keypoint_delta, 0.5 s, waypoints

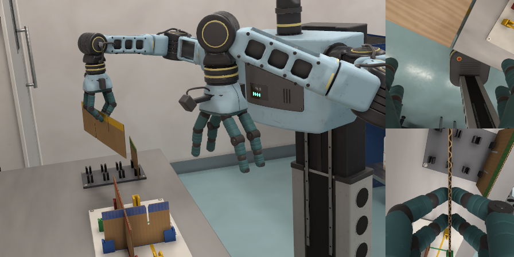R -309 386 1587, -1 100 0, 86 0 51, 0, tips 19 -6 130, 19 6 130, -19 6 131, -19 -7 130. L 38 312 921, 0 100 0, -62 0 78, 112, tips 19 66 131, 19 -66 131, -19 -66 131, -19 66 131. Base. Camera 607, -2 27 96, 100 7 0

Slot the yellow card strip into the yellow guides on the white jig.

R545498388516501490489501509t500517490i500474483m500468478r500531479 L500500499500500501500500501 B500500500
